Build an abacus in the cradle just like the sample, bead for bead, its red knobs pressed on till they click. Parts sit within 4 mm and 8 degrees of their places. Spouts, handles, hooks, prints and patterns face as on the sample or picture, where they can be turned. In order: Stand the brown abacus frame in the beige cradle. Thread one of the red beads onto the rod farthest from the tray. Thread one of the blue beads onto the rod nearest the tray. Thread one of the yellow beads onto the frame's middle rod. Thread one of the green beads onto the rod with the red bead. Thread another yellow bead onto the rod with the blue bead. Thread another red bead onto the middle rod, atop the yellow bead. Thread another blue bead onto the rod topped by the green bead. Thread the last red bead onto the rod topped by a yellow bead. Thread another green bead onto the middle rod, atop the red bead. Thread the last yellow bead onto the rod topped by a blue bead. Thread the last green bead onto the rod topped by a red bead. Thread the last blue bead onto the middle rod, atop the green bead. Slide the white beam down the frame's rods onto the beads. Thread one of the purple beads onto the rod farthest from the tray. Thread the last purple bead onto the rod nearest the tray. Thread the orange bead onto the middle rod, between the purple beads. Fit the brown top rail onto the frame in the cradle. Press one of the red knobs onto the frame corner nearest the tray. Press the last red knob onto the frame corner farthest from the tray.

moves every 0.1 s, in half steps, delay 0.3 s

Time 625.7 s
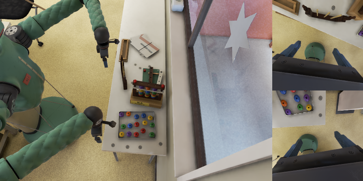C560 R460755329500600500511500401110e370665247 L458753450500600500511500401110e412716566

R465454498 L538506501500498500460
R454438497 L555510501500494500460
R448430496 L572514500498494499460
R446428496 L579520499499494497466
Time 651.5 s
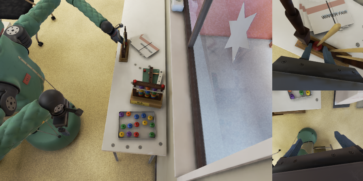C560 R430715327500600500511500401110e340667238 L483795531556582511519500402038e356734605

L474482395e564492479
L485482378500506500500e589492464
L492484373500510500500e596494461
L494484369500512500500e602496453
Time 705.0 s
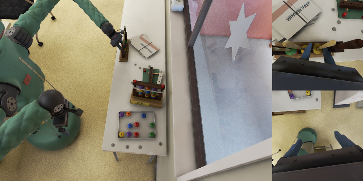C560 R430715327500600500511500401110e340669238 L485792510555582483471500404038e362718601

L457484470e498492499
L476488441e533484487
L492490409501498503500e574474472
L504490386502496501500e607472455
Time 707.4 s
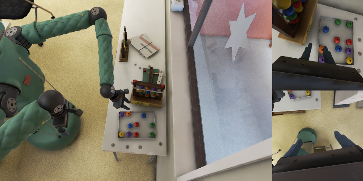C560 R430715326500600500511500401110e339668238 L499789380556582495492500400038e444710502

L537522458
L524532479
L512530495e504530479
L502516501e502518487
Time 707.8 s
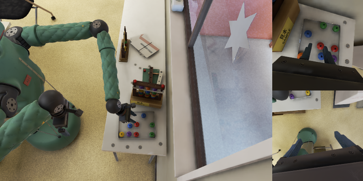C560 R430715326500600500511500401110e339668239 L509792360557582497495500400038e447715480

L498506504e501514494
Le501514494
hold
hold
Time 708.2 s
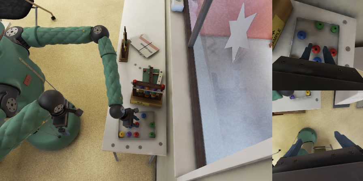C560 R430715326500600500511500401110e339668239 L513798356557582497495500400038e448719476

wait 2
L498496504
hold
L498496504
hold
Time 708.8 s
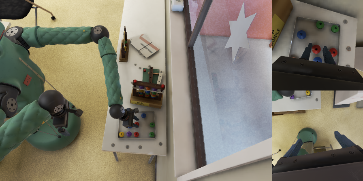C560 R430715326500600500511500401110e339668239 L513799357557582497494500400038e448720476

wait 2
L497504501498500499504
L497512501
L497520501
L497522501
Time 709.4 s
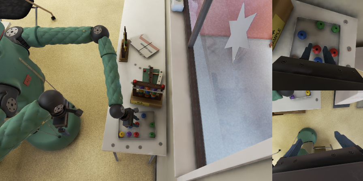C560 R430715326500600500511500401110e339668239 L513799357557582497494500400038e448720476

L497516501e502514483
L497508501
L497500501
hold
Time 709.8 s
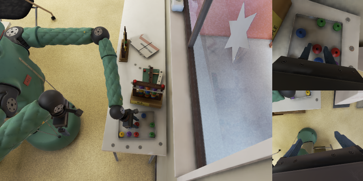C560 R430715326500600500511500401110e339668239 L513803357557582497495500400042e448723476

hold
L499496502500500500460
L499496502500500500460
L497496501500500500460
L497496501501500498468
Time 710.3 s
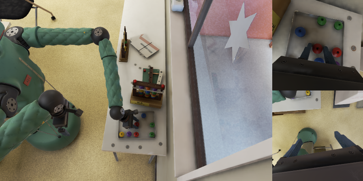C560 R430715326500600500511500401110e339668239 L513805357557582496494500400042e448723476

hold
L499498502500500500500
L499490502
L499478502
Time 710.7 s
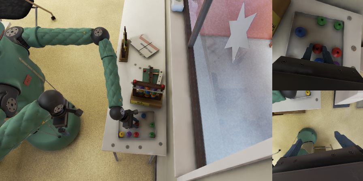C560 R430715326500600500511500401110e339668239 L513805357558582497494500400032e448723475

L495460506
L487440516e496474516
L477428538e495460533
L462424564e490454564
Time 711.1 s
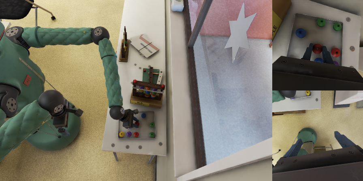C560 R430715326500600500511500401110e339668239 L513802357557582497494500400032e448722476

L450426587e486456587
L446434598e480458593
L446438607e474460601
L451442612e469466607
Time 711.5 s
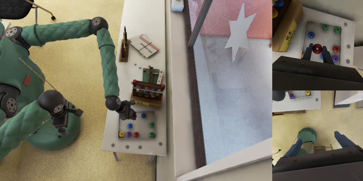C560 R429715326500600500511500401110e339668239 L507787367558581497494500400032e446712486

L456450614e464474607
L462454620e457478613
L468458623e451482612
L471462624e445488611
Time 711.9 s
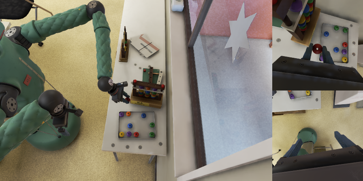C560 R429715326500600500511500401110e339668238 L496774391558581496494500400032e440702510

L475464631e437492612
L479470632e432502614
L484472631e428506607
L487476632e423512605
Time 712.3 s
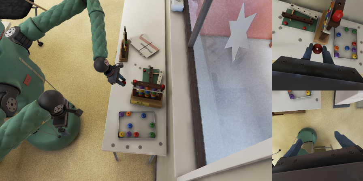C560 R430715326500600500511500401110e339668238 L489766418558582496494500400032e428696536

L491480630e420514597
L493484631e417518590
L496484632e411520588
L498486633e411524579
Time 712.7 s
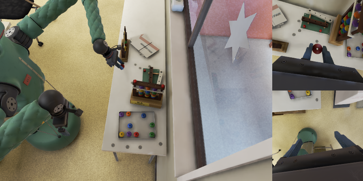C560 R429715326500600500511500401110e339669238 L486760447558582496494500400032e410697562

L499486631e412530572
L500488634e410532569
L498490629e415530558
L499490627e420530549
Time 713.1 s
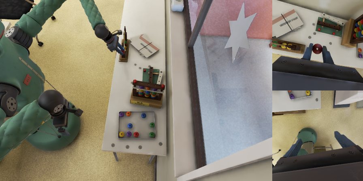C560 R429715326500600500511500401110e339669238 L485758472557582497494500400032e390700582

L501494619e428532542
L500500603e442528531
L499508582e455522522
L499518560
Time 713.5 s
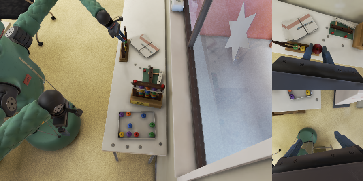C560 R429715326500600500511500401110e339669238 L486756504557582496494500400032e369707596

L498522535
L497520514
L499512502
L499502497
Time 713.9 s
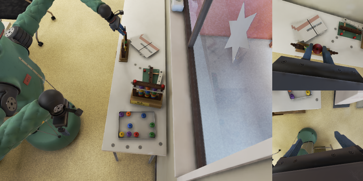C560 R429715327500600500511500401110e340669238 L486759520557582497494500400032e357713602

hold
hold
hold
hold
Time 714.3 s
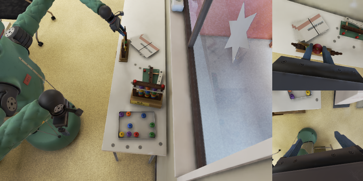C560 R430715327500600500511500401110e340669238 L486762521557582497495500400032e356715603

L498498499
L499498497
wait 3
L496504498
L497510496
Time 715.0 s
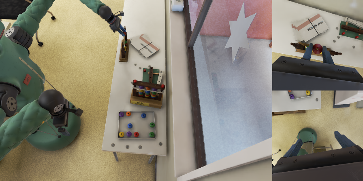C560 R430715327500600500511500401110e340669238 L486762521557582497494500400032e357714603

L499518497
L498528499
L498546499
L498562499e513514497
L498574499e512516499
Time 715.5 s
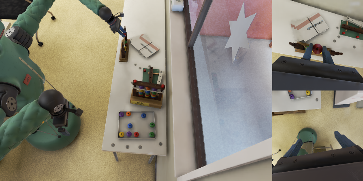C560 R429715327500600500511500401110e340669238 L486764520557582497494500400032e357715603

L497574501e515520496
L497566501
L498554499
L498534499
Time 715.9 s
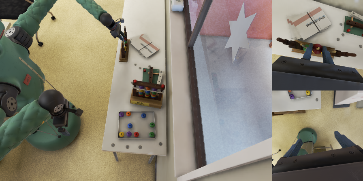C560 R430715327500600500511500401110e340669238 L486776520557582497494500400032e358719603

L498518499
hold
hold
L497498501
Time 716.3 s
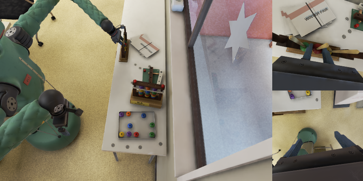C560 R430715327500600500511500401110e339669238 L486790520557582497495500400032e360723603

L497498501
hold
hold
L498496499500500500510
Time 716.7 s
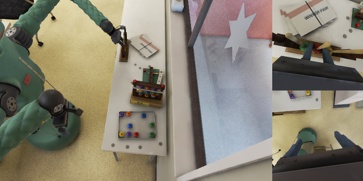C560 R429715327500600500511500401110e339669238 L486791520557582497494500400032e360723603

L498496499500500500506
hold
hold
hold
hold
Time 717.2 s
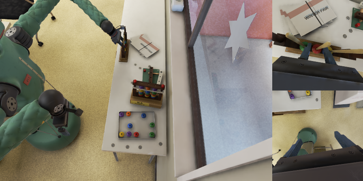C560 R430715327500600500511500401110e340669238 L486791520557582497494500400042e360723603

L497492501
L496482500
L482474500
L462472501
L450476497
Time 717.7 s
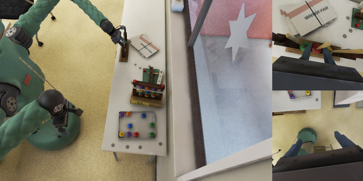C560 R430715327500600500511500401110e340669238 L486791520557582497494500400038e360723603

L447480485e479494505
L456486458
L470494427
L486500399500498500500
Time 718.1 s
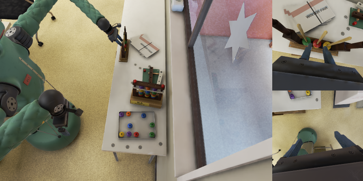C560 R429715327500600500511500401110e339669238 L479786520557582497494500400038e354723605

L498502383500496500500e607478455
L502504371500496500500e623476443
L505504369500494500500e631478429
L508504372500494500500e629484421
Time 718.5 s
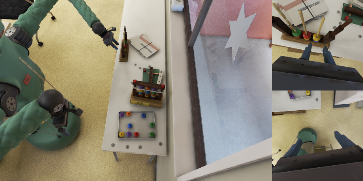C560 R429715327500600500511500401110e340669238 L472785505558582497495500400038e360721602

L513502372500494500500e626484413
L516504374500494500500e624494403
L519502373500494500500e619498396
L519504377498494499500e606498394
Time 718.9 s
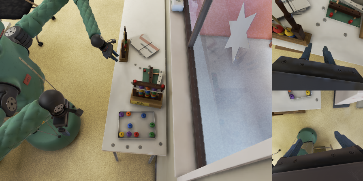C560 R430715326500600500511500401110e340669238 L474786477558582500500500400038e387716588

L521504378498494499500e599500386
L523502377500494500500e593502381
L525504378500494500500e584508381
L527502379498494499500e574512378
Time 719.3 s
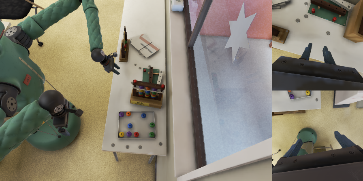C560 R430715326500600500511500401110e340669238 L478788449557582503505500400038e413714565

L528502377498494499500e567512375
L529504380500494500500e559510373
L530502381501494498500e552514369
L530502378499494497500e545522370
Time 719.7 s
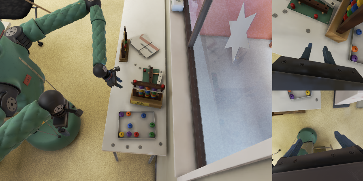C560 R430715326500600500511500401110e339668238 L484789421557582506510500400038e431714539

L530502378498494499500e537522369
L530504383498494499500e529522371
L530504383e522524370
L528506391500498500500e514522382
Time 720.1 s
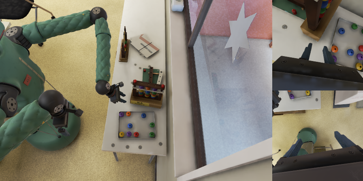C560 R430715326500600500511500401110e339668238 L491791393557582509515500401038e443716510

L524508407e509526393
L519514427e504530415
L514518449e502528438
L509520469
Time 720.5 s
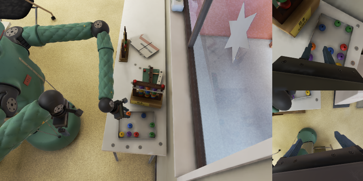C560 R430715326500600500511500401110e339668239 L498792367556582511518501402038e447720484

L502518487
L498512499
hold
hold
